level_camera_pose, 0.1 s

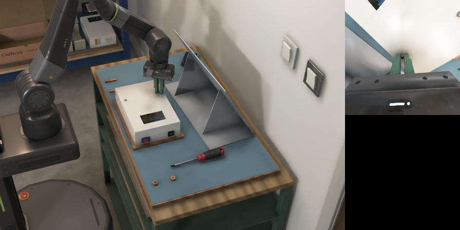R -42 1260 1566, 0 100 0, -97 0 26, 8. Base. Camera 1370, 1 66 75, 100 -1 0
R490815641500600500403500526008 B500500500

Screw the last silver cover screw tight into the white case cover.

R490815641500600500404500529018
